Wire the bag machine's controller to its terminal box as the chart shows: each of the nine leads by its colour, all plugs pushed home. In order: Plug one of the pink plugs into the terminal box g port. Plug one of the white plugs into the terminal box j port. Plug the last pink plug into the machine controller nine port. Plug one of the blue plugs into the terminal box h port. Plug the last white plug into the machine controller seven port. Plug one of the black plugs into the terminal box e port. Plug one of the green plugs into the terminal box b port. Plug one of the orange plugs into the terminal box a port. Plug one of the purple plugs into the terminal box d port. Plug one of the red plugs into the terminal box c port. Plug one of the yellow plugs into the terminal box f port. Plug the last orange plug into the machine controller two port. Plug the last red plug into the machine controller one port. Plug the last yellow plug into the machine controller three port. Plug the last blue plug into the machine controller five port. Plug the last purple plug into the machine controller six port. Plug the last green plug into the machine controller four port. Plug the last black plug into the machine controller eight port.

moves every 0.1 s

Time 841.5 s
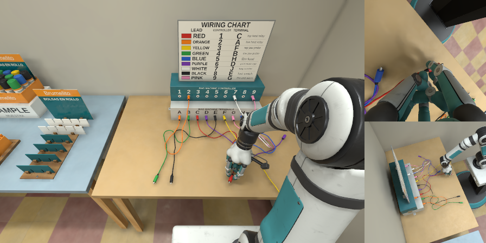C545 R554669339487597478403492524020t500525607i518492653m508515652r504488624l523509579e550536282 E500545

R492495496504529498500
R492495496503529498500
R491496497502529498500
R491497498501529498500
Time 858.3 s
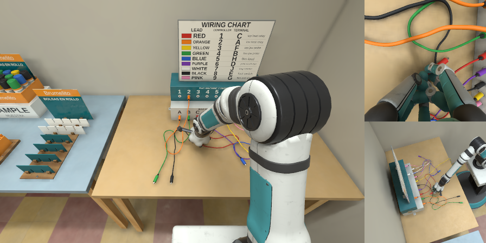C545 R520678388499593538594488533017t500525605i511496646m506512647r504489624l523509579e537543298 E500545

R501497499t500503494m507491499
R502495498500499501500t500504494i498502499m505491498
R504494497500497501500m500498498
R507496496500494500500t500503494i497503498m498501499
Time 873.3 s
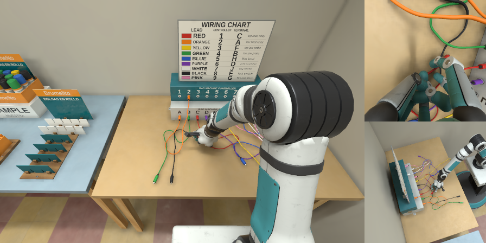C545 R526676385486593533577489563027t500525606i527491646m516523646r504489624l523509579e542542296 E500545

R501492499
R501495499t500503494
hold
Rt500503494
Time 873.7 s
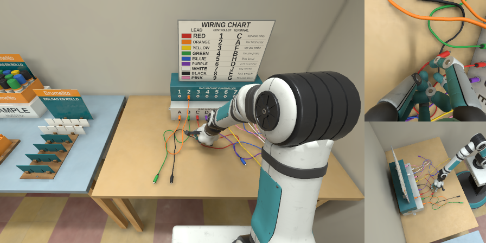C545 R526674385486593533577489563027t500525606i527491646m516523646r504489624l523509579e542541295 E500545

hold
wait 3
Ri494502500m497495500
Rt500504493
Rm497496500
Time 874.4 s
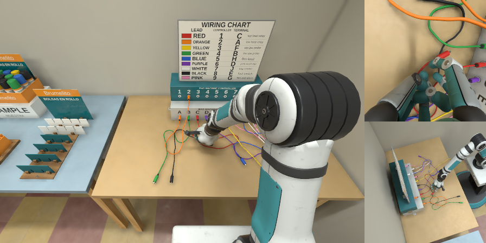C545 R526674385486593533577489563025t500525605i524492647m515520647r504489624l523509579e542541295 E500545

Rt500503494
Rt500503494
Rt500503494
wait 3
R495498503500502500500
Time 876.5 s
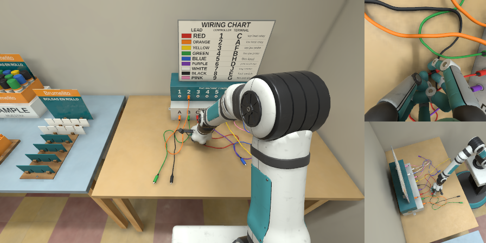C545 R520678389490594531581490558024t500525606i521493646m513518647r504489624l523509579e538544301 E500545

hold
Ri494502500m496495500
Ri494502500m496494499
Ri494503500m497494500
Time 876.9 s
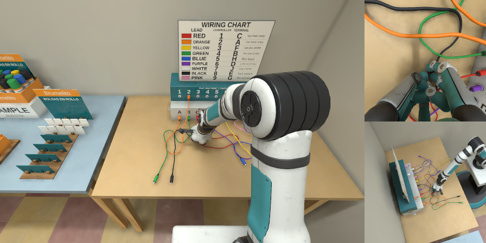C545 R520678389490594531581490558020t500525607i516494647m509514647r504488624l523509579e538544301 E500545

Ri494503499m497494499
Ri494504499m498493499
Ri495505499m499492499
R501500498499500500500i495507499m500491499
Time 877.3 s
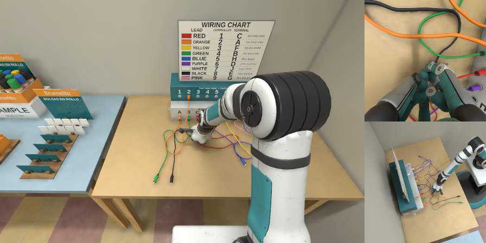C545 R520677390490594532581489558018t500525606i513494649m507512649r504489624l523509579e539544301 E500545

R501501498i494509497m500489497
Ri491511494m499486494
Rt500503493i490512493m500485493
Ri491513493m501485494
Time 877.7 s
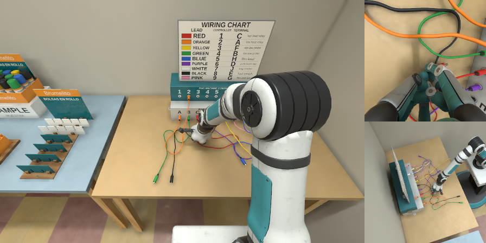C545 R520677390490594531581490558017t500525605i512494649m506511649r504489624l523510579e539544301 E500545

R501501498t500503494i491514493m502486494
R501499498m503486494
R501495498t500503495i492513493m503487495
R501491498
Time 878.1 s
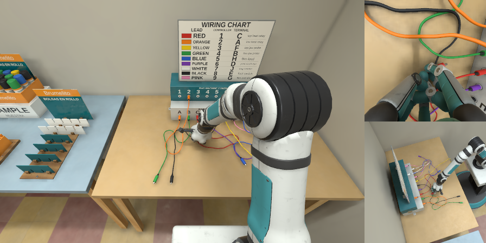C545 R520677389490595531581490558017t500525606i512495649m506511649r504489624l523509579e539544300 E500545

R501487499
R501486499
R501488499
R501493499
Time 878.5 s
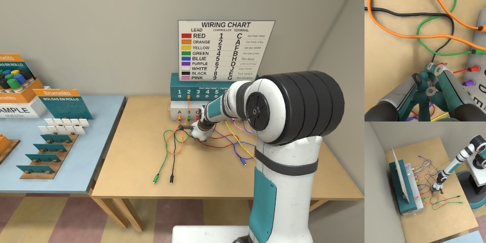C545 R520672389490595531581490558017t500525605i512495649m506511649r504489624l523510579e539542297 E500545

R501496500
hold
hold
hold
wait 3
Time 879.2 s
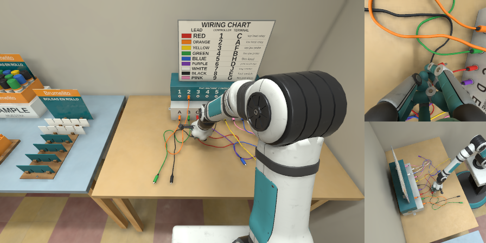C545 R520671389490595531581490558017t500525605i512495649m506511649r504489624l523510579e539542296 E500545

R500489499500502500500
R498479500499503500500
R494472501499504500500
R491471503499505500500
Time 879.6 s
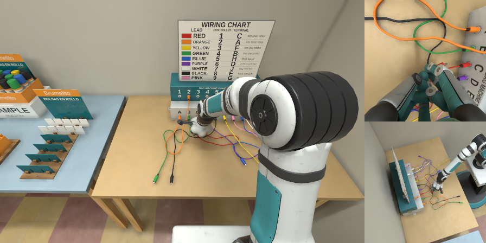C545 R518663390491595530583490554017t500525605i512495648m506511649r504489624l523510579e539540292 E500545

R488472505499506500500
R485473508499506500500
R482475509499507500500
R482477511499507500500
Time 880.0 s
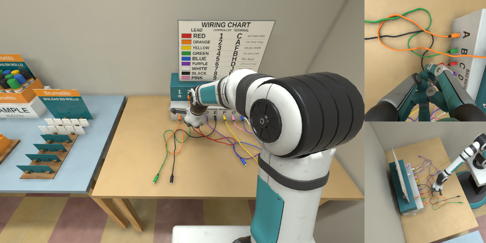C545 R512652393494595530588491546017t500525606i512495648m506511649r504489624l523510579e538539290 E500545

R482481514499507500500
R481484517499507500500
R481489521498507500500
R482493524498507500500
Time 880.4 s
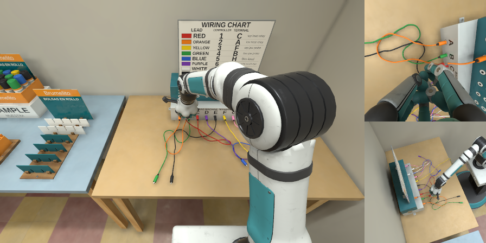C545 R503645401498596528593492537017t500525605i512495648m506511649r504489624l523510579e534542296 E500545

R484496526499506500500
R487497527500505500500
R491498528500504500500
R495499530500503500500
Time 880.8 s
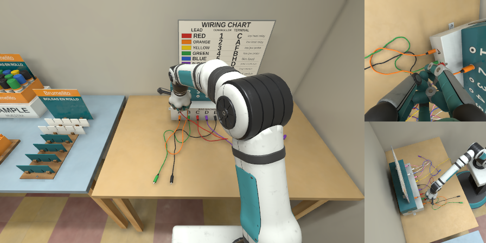C545 R497644413500597526595492529017t500525606i512495648m506511649r504489624l523509579e529549306 E500545

R498500530500502501500
R499501529
R501500524501501500500
R501500517
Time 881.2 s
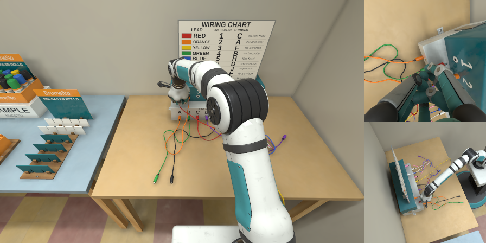C545 R496645426501597526596492527017t500525605i512495648m506511649r504489624l523510579e527558316 E500545

R501500508
hold
hold
hold
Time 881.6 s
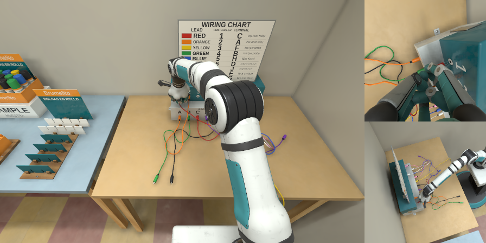C545 R497645428501597526596492527017t500525606i512495648m506511649r504489624l523509579e527559318 E500545

hold
hold
hold
R501498503
R501498506
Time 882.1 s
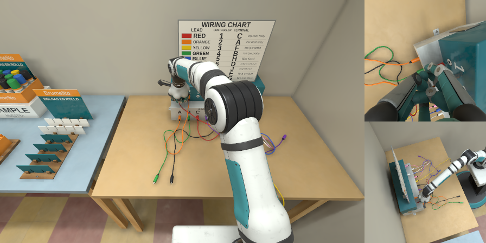C545 R497645430501597526596492527017t500525606i512495648m506511649r504489624l523510579e527560318 E500545

R501498504
hold
hold
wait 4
R501500500
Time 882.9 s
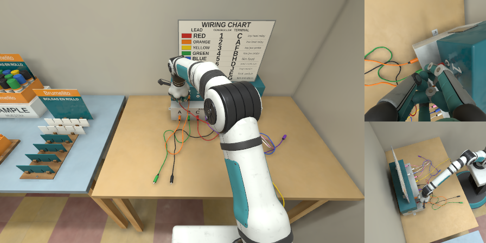C545 R496645430501597526596492527017t500525606i512495648m506511649r504489624l523509579e526561319 E500545

hold
R502501500
hold
hold
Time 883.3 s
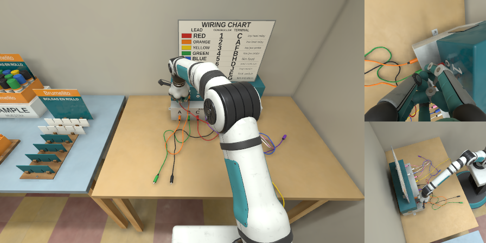C545 R497646431501597526596492527017t500525605i511495648m506511649r504489624l523510579e526561319 E500545

hold
hold
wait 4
R501499500
hold
